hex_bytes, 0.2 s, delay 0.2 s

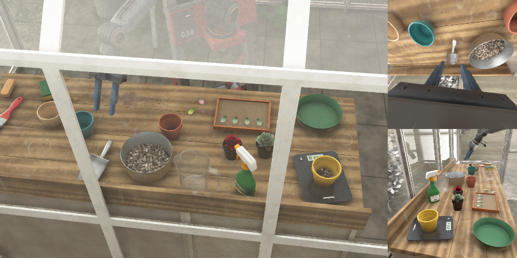R -375 1319 1202, -20 86 -47, 92 0 -38, 51. Camera 1522, -3 77 64, 100 4 0

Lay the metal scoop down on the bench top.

done
